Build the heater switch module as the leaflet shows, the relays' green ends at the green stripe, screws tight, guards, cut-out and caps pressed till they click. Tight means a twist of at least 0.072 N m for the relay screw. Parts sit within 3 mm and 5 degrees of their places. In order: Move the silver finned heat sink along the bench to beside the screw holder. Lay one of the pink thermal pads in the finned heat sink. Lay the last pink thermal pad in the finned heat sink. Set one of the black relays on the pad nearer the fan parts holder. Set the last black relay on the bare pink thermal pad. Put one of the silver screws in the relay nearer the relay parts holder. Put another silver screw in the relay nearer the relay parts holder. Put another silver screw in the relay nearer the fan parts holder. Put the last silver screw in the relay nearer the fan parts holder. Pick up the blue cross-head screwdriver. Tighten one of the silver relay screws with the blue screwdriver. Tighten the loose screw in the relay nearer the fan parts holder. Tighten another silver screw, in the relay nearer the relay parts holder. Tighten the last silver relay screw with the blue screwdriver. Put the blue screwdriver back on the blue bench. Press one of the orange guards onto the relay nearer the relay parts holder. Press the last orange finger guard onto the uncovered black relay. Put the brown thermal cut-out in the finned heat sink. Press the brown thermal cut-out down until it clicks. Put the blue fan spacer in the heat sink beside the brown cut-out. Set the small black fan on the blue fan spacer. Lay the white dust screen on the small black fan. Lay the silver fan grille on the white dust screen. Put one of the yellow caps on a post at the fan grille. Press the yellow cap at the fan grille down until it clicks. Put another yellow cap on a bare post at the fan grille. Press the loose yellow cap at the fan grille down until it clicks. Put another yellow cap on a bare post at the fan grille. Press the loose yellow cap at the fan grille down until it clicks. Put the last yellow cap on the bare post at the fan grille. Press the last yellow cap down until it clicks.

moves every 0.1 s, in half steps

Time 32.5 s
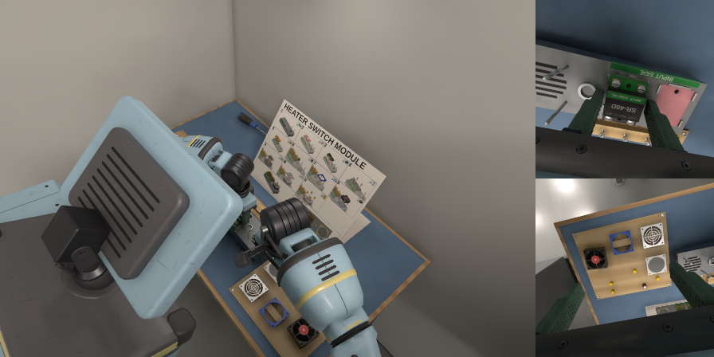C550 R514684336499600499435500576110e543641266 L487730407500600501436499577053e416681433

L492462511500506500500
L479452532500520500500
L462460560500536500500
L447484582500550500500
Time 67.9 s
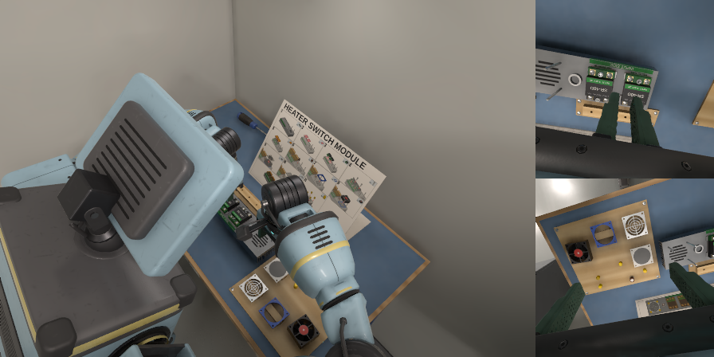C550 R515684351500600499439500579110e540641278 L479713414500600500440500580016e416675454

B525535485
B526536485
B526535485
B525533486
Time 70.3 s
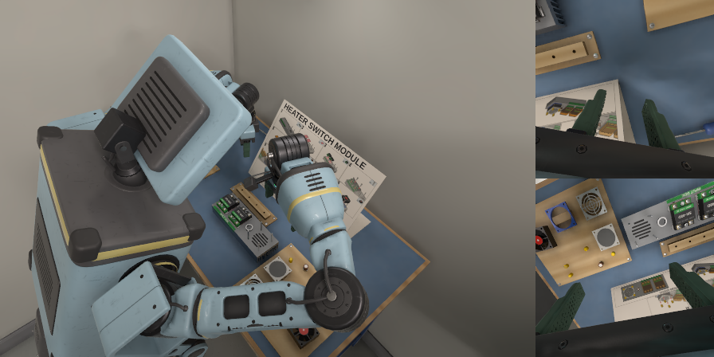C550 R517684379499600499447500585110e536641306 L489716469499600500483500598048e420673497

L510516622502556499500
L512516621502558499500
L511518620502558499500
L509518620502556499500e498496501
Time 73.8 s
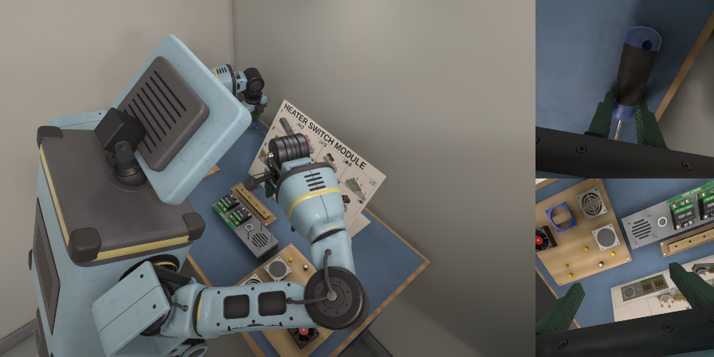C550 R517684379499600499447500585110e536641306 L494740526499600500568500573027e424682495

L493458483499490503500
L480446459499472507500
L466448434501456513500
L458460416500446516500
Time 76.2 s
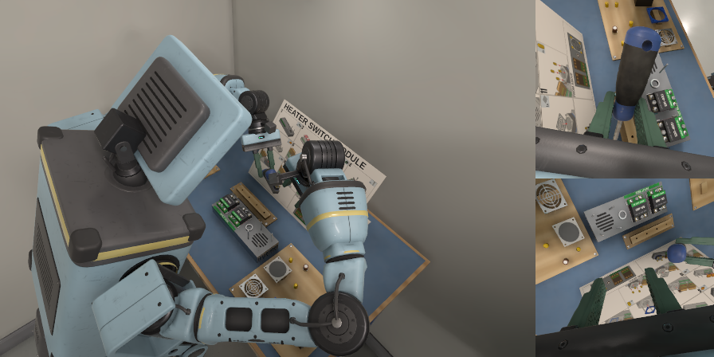C550 R525675389478592533451460578052e537648299 L510699422523575438405503468027e429669493

R535462556550502529500 L571472447484450500500e534478479
R520490557540502524500 L549484464488466500500
R504510553528500517500 L528490480495480498500
R492524539
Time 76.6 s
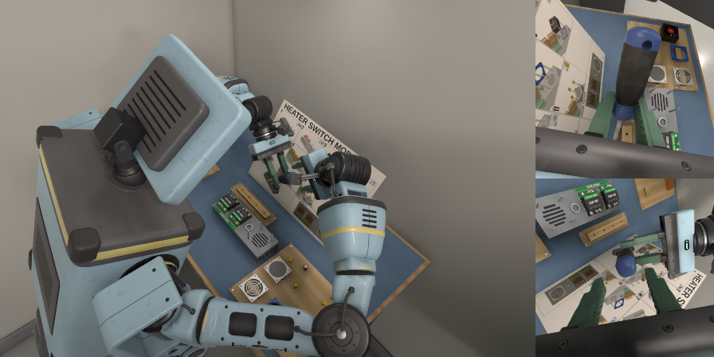C550 R529674400465575555460434564052e539657298 L519696415537571440415500448027e435666490

R489520522
R493510508
hold
hold
hold
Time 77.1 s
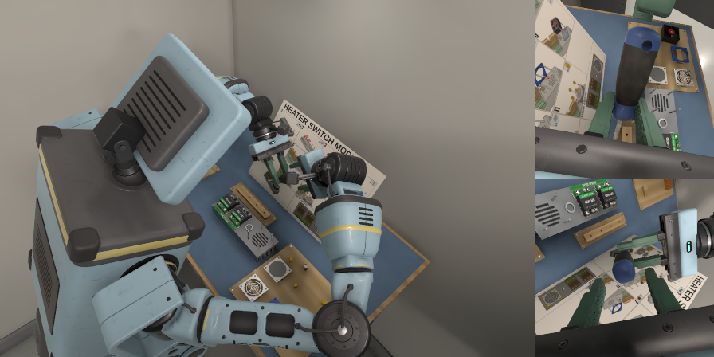C550 R528676402465576555460434564052e540658299 L519696415537571440415500447027e435665489

R496510505503500501500
R490520510504502500500
R484532520
R479540528502502499500
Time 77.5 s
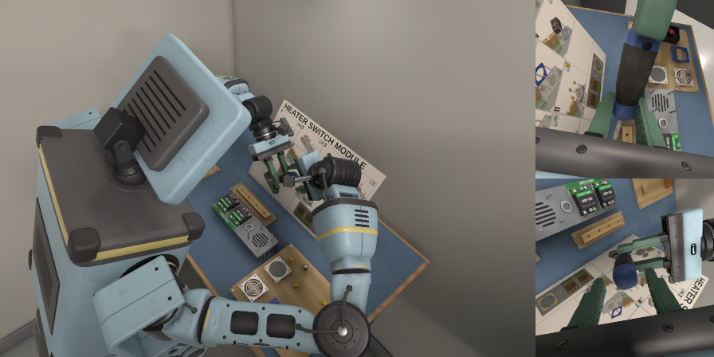C550 R526680405466574557461433563052e540660300 L519696415537571440415500448027e435665489

R479544532502500499500e504512520
R481542531e503508519
R484532525
R487522518
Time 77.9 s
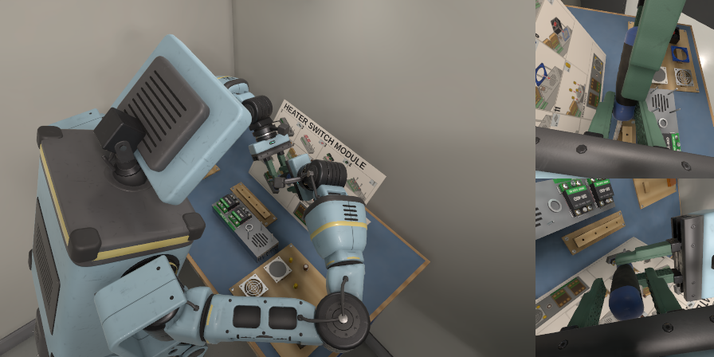C550 R521689411466574558460433563052e541662304 L519695415537571440415500448027e435665489

R493514508
hold
hold
R500500500500500500460
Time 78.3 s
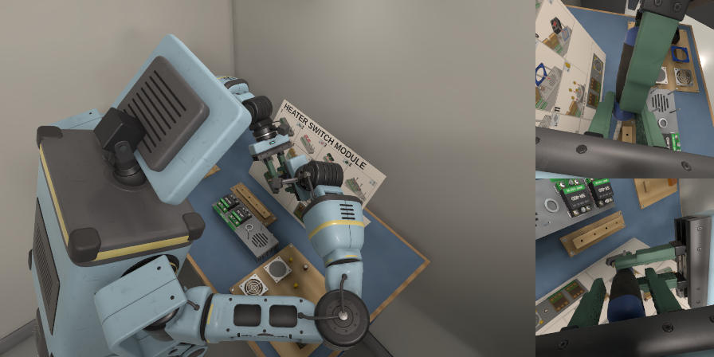C550 R521690412466574558461433563052e541663305 L519696415537571440415500448027e435666489

R500500500500500500460
R500500500500500500460
R500500500500500500465
R502500499
hold
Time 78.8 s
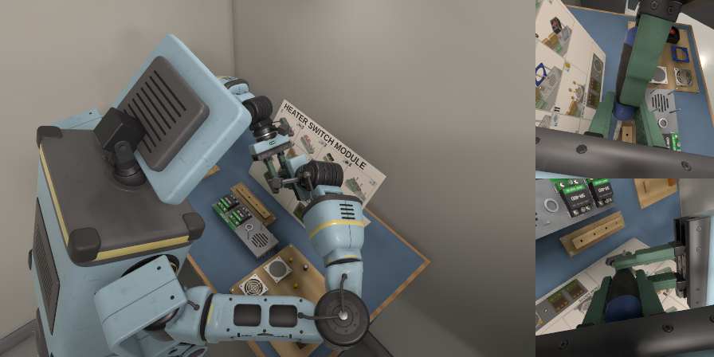C550 R521690412466574558460433563029e541663305 L519696415537571440415500448027e435666489

L500500500498500501524
hold
hold
hold
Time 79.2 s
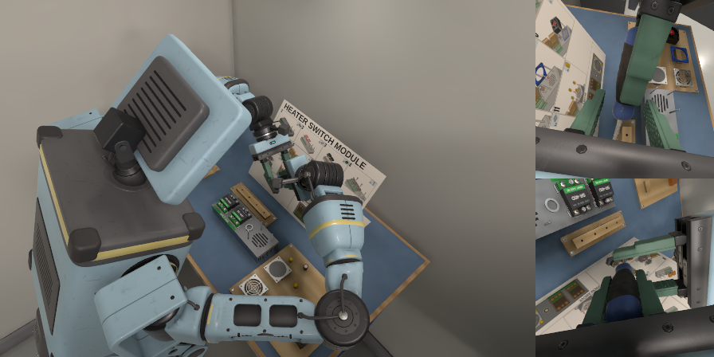C550 R521690412466574558461433563029e541663305 L519696415537571440415500447051e435666489

L498498501
L494488510
L486474524
L475452541
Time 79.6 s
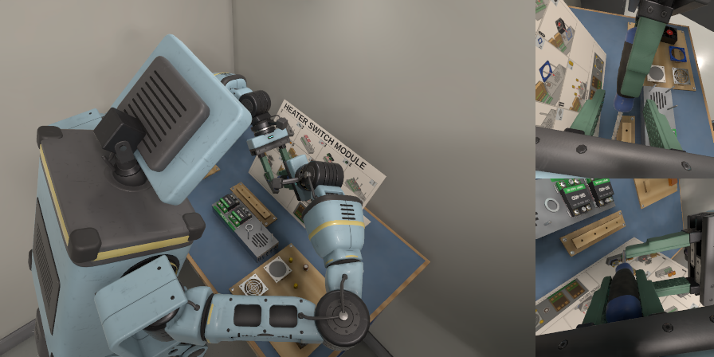C550 R521690412466574558461433563029e541663305 L517692418537571439415500448051e433665491

L469440551
L472448545
L481464528
L492484514
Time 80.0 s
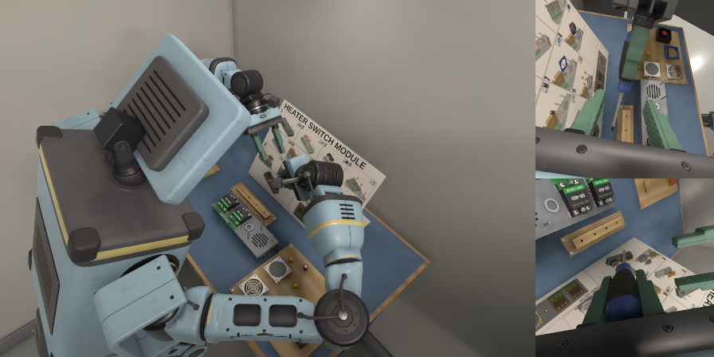C550 R521690412466574558460433563029e541663305 L512682426537570439415500447051e426662494

hold
L500500500
hold
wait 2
L494506515505500502500
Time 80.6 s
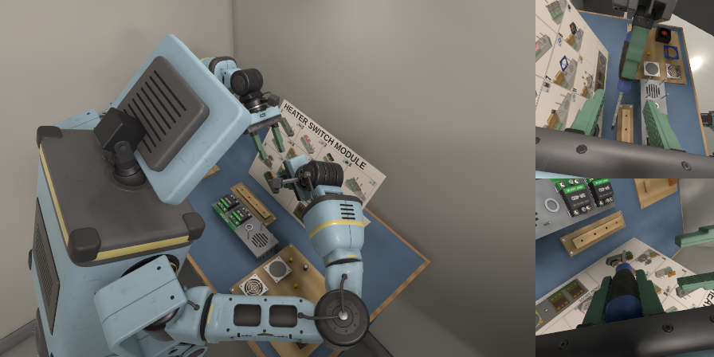C550 R521690412466574558460433563029e541663305 L512682427537571440415500448051e425662494

R500498500 L485514531509500504500e483494507
R500486500 L471526559513500507500e468496513
R498470501 L459536584517500511500e457500517
R485454501491500496500 L452540599521500514500e448496517
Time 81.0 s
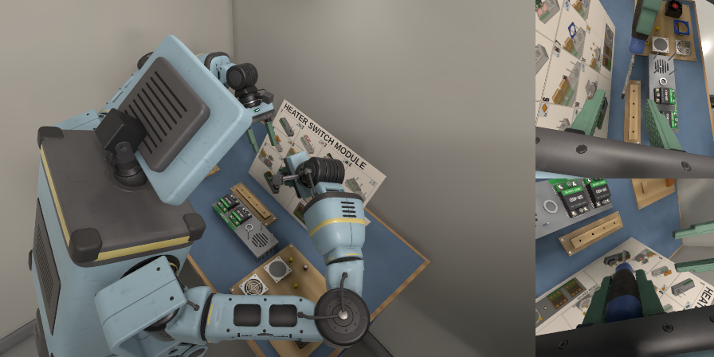C550 R520686412466575557460434564029e541662305 L505688441532579448415500448051e419661497

R468448499480500488500 L449544606525500516500
R444464499466500480500 L445544608527500515500
R426492497453502473500 L446548609525500516500
R418504497449502469500 L454546612528500517500
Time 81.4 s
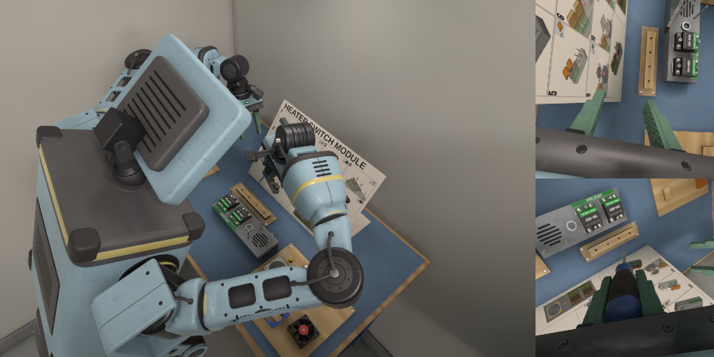C550 R507680412481592533452462579029e538647318 L493698465522591464415500447051e408662500

R420508496450502471500e451418602 L467546614528500519500
R428516494453500473500e445432599 L488546616530498518500e508494498
R437524493460500476500 L508546614533500518500e530490493
R464528497477500487500 L525540607533500518500
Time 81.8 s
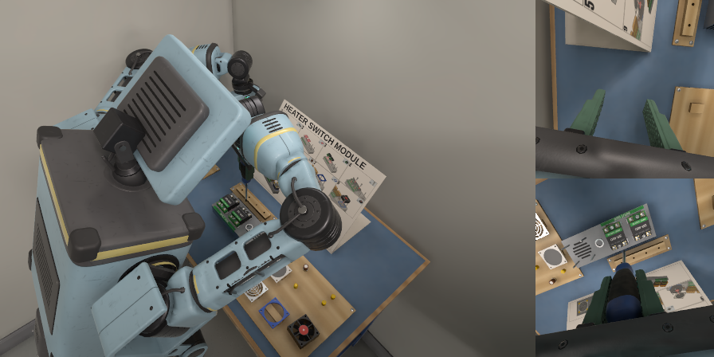C550 R492684411500600501448499586029e527632339 L491707490509599485415500447051e409661500

R488530500 L532538596530500518500
R501520497 L530528568523500513500
R501506497500500500500 L521516543516500507500
R498498501 L509506520
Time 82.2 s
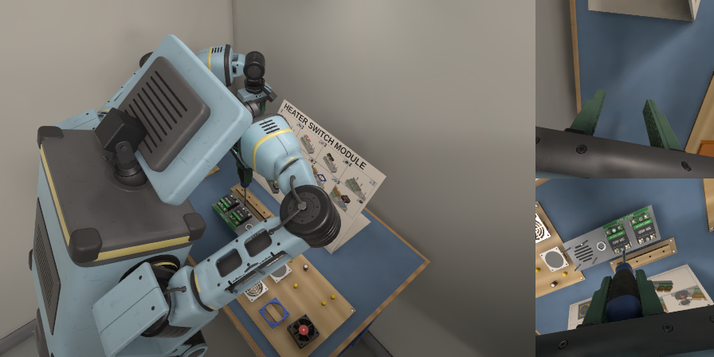C550 R492688410500600500449500586029e526633342 L496713504500600499415500447051e419661497

L503502505503500501500
hold
hold
hold
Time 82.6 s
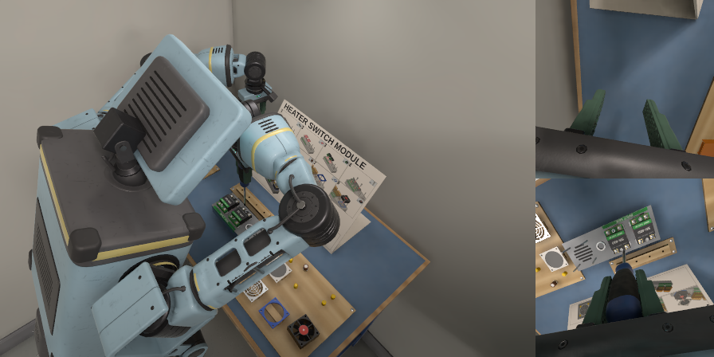C550 R492688411500600500449500586029e526633342 L496713504500600500415500447051e420661496

hold
R501506497500496500500
R503514494500494500500
R505518493500492500500
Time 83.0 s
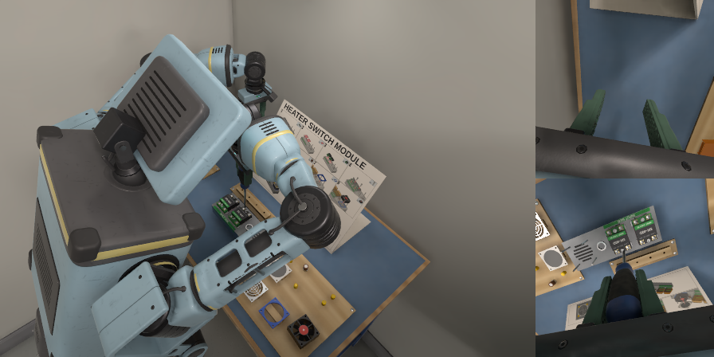C550 R492690410500600500446500584029e527634341 L496713504500600500415500447051e420661496

R506516494500492500500
R503518496
R500518500500506500500
R501510502500546500500
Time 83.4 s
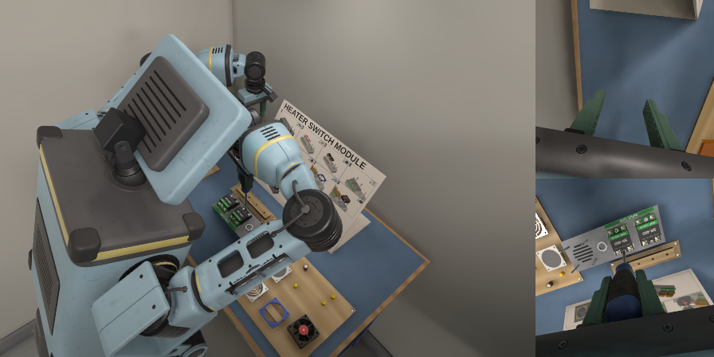C550 R493693409500600500445500584029e528636341 L496713504500600500415500447051e420661496

R503508501500586500500e490476494
R503508501501606502500e485470494
R503508501500610500500e485470494
R502508499500608500500e484470495 L501500502
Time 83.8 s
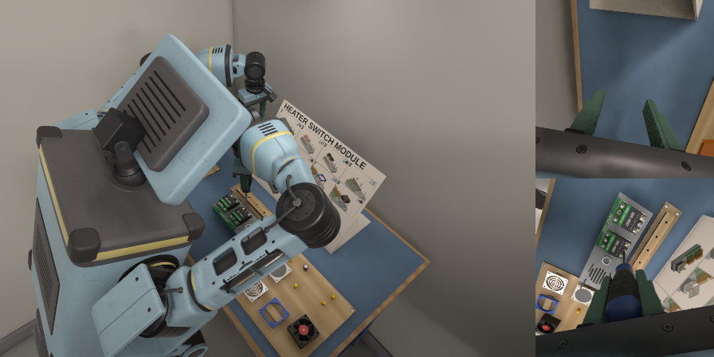C550 R493693410500600500524500597029e525630340 L496713504500600500415500447051e420661496

R504508498500610500500e481468494
R504508498500610500500e477466496
R504508498500612500500e477468499
R502508499499610498500e473466501
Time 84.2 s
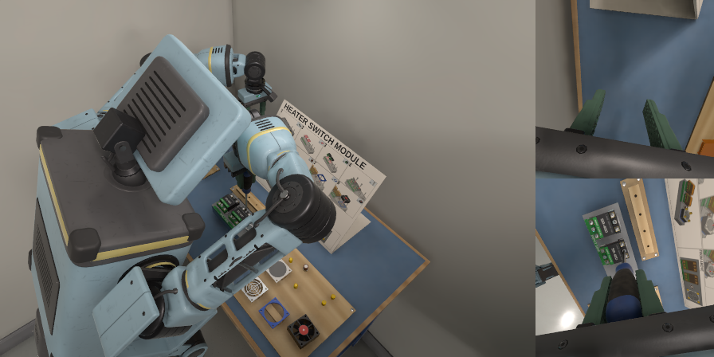C550 R493693409499600501587500549029e521623339 L496713504500600500415500447051e420661496

R502508499499610498500e469464501
R503508496499610498500e466462500
R503508496499610498500e464462501
R503508496497610499500e460462506
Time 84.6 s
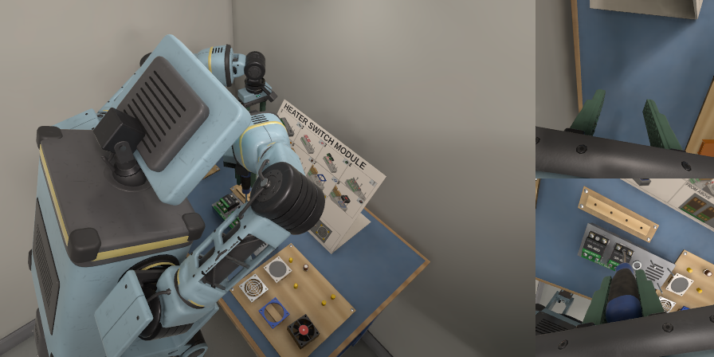C550 R493693409499600501595501470029e514615338 L496713504500600500415500447051e420661496

R503508496497610499500e456464508
R501508497497608499500e465472508
R501508497499606498500e476484506
R501508497499606498500e489494506
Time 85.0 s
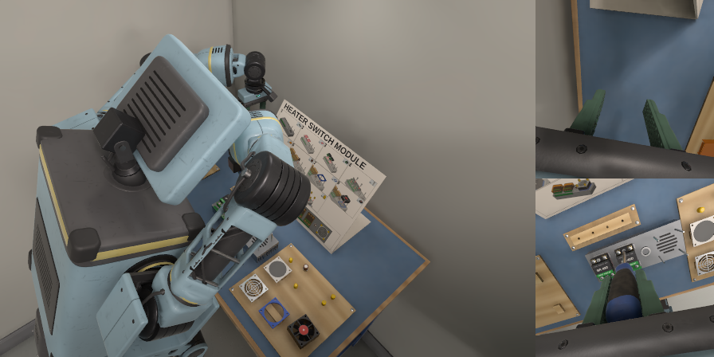C550 R493693409499600501545502411029e507609338 L496713504500600500415500447051e420661496

R501508497497604499500e498500505
R501508497497606499500e497500506
R499508498497604499500e498502505
R499508498497606499500e489496508
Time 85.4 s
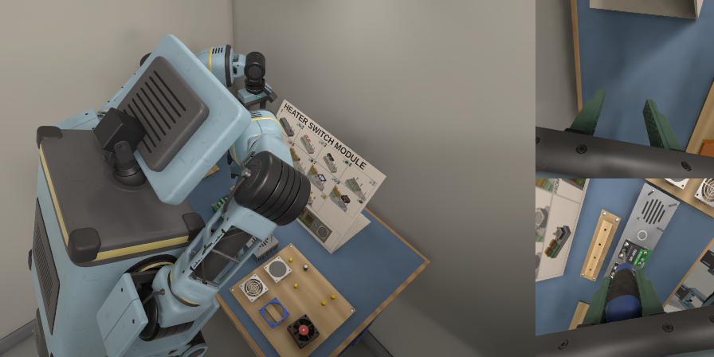C550 R493693409499600501469501405029e507609338 L496713504500600500415500447051e420662496

R502508499497608499500
R502508499497578499500
hold
R501508497499508498500
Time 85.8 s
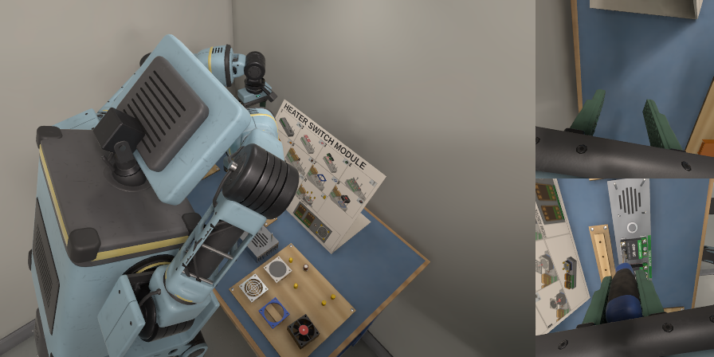C550 R492693409499600501431500428029e503606339 L496713504500600500415500447051e420661496

R503508496499502498500
hold
R502508499
R500496500e506506503
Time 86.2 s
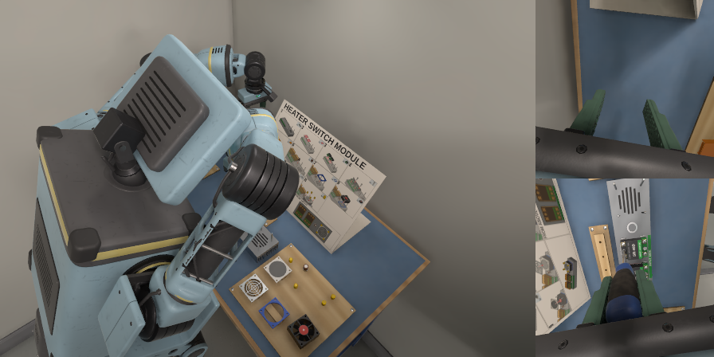C550 R492693409499600501430500428029e503606339 L496713504500600500415500447051e420661496

R497482504497496499500e517512498
R495480503497460499500e559544495
R494490501500412500500e601590497
R500498500502390499500e594598501
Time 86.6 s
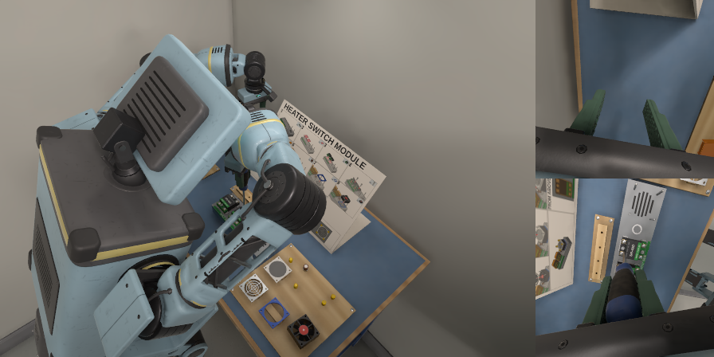C550 R492690409500600500468500405029e515616339 L496713504500600500415500447051e420661496

R504500500500384500500
R500498500500384500500
R497500499500382500500
R499500498500382500500
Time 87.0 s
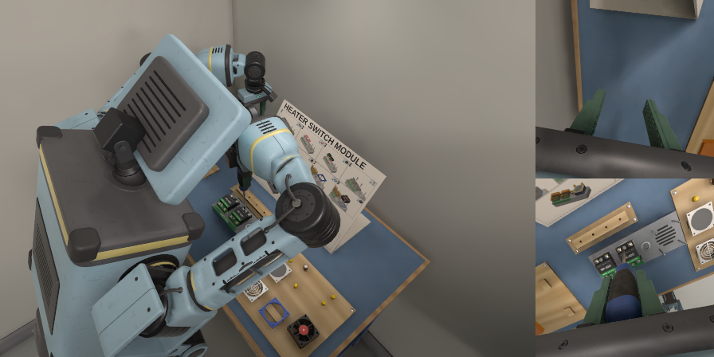C550 R492690409500600500553500415029e525629339 L496713504500600500415500447051e420661496

R502500499500382500500
R503500501502384499500e515532506
R501500502501382497500
R500500500499386498500e511524503
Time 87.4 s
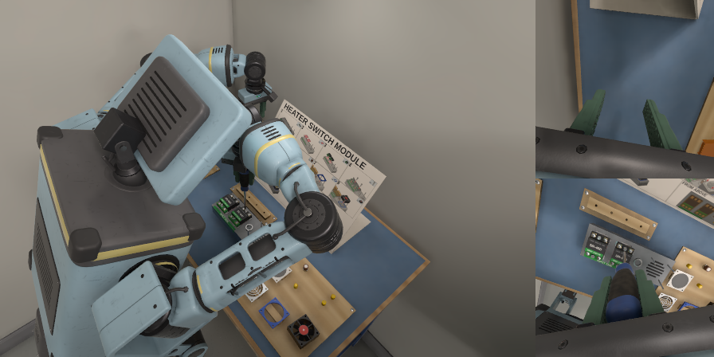C550 R493690409500600500599500487029e528637341 L496713504500600500415500447051e420662496

R500500500500392500500e505514504
R501500502500392500500
R501500502499388498500
R500500500499384498500
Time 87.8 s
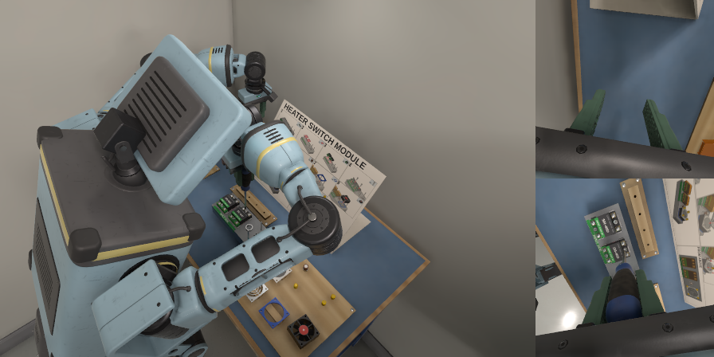C550 R493690409500600500576500565029e530641342 L496713504500600500415500447051e420661496

R500500500500382500500e507526508
R501500502500382500500
R499498503500382500500
R498502501499382498500
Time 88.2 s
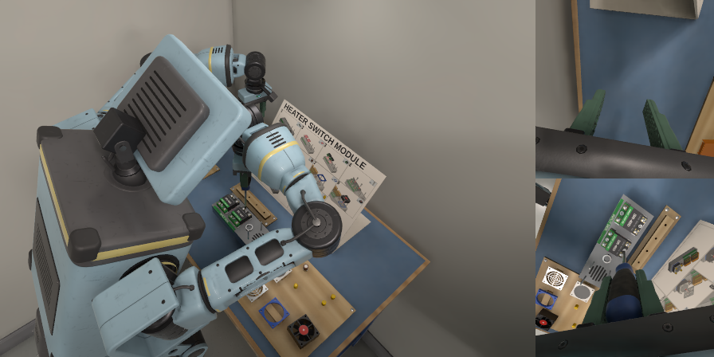C550 R493690409499600500497500600029e531648344 L496713504500600500415500447051e420661496

R498504501501382497500e503524510
R498506501501382497500
R498506501499382498500
R498510501500408500500
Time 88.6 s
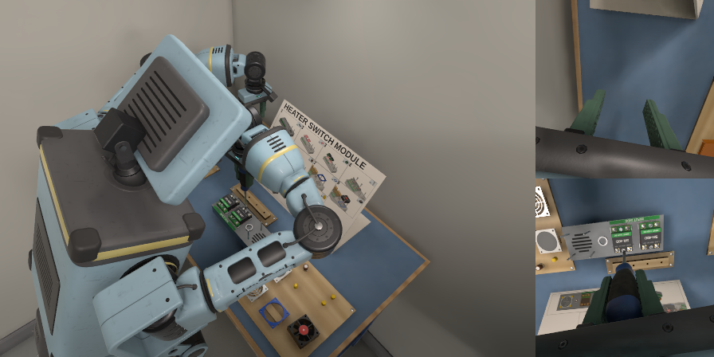C550 R493691409500600500422500563029e532654346 L496713504500600500415500447051e420661496

R500516500500456500500
R500514500500514500500
R500510500500572500500
R502510499499608503500
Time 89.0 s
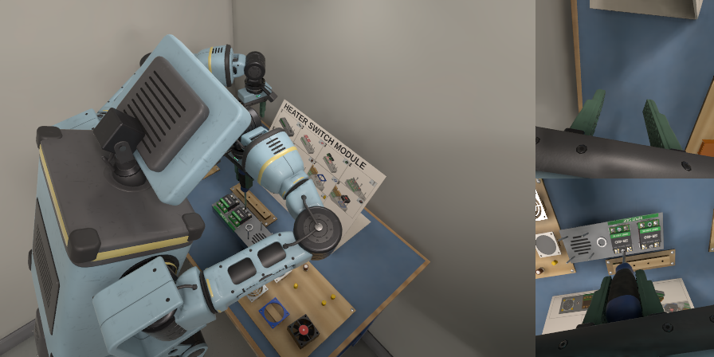C550 R493692409501600501439500579029e532655346 L496713504500600500415500447051e420661496

R502510499499620503500
R501510497499622503500
R501510497499622503500
R501510497497622504500
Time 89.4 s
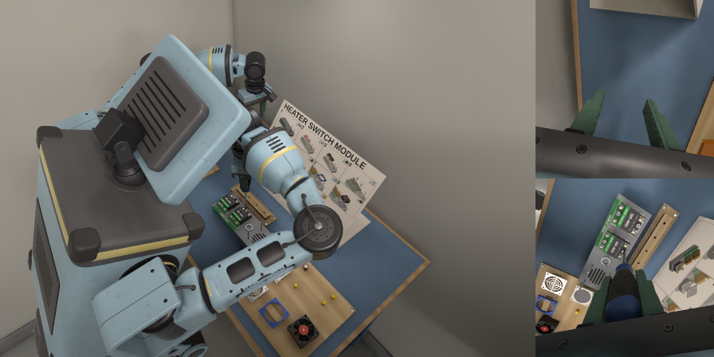C550 R493692409500600502513498599029e532651344 L496713504500600500415500447051e420662496

R500510496497620504500e498480492
R500510496496620502500e496476493
R497510495497622504500e494474494
R497512495496620505500e494476494
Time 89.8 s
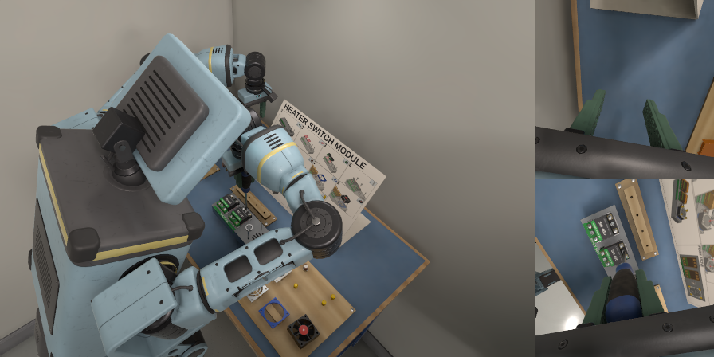C550 R493692409501600502591498542029e531646342 L496713504500600500415500447051e420661496

R495512496496622505500e493474495
R496510497497622504500
R496510497497622504500
R496510497498620505500
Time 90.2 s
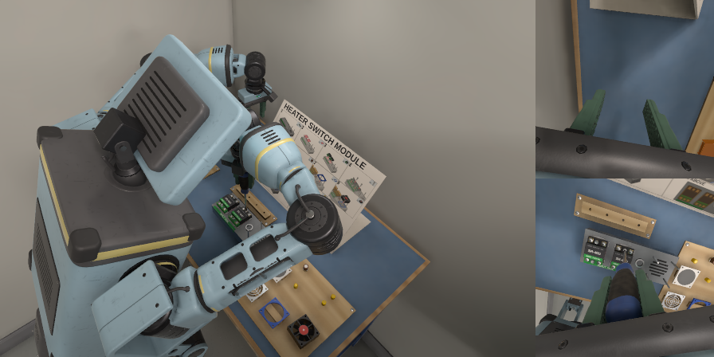C550 R493693409501600500594499466029e529640342 L496713504500600500415500447051e420662496

R497506499500620504500
R496506500500620504500e487468493
R496506500499620503500
R496506502499622503500
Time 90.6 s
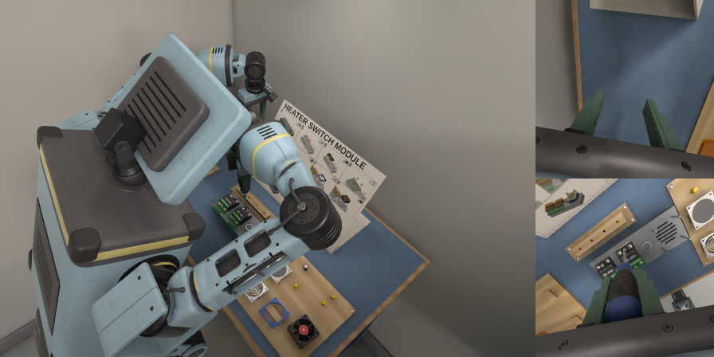C550 R492693409501600500522500402029e526633340 L496713504500600500415500447051e420661496

R498506501500620504500
R498506501500620504500e479464495
R498506501499620503500
R498506501499596503500
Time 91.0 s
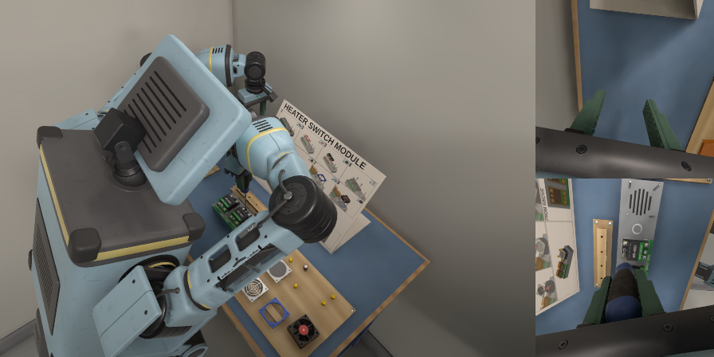C550 R492693409501600500439501421029e522625340 L496713504500600500415500447051e420661496

R499506498499548503500
R499506498
hold
hold
R500492500
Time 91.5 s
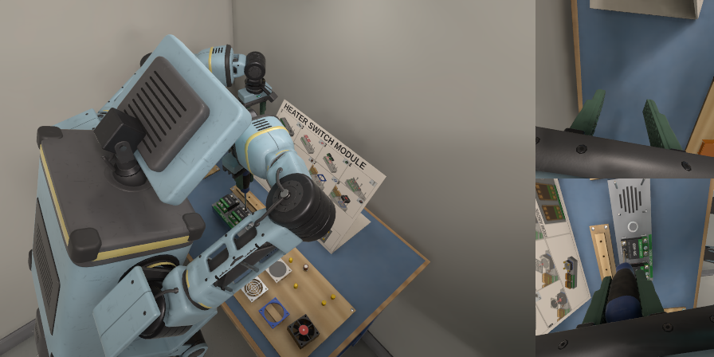C550 R492693409501600501431501428029e521623340 L496713504500600500415500447051e420661496

R501480502498494501500
R500480500500452500500
R497492499500406500500
R497500499500384500500
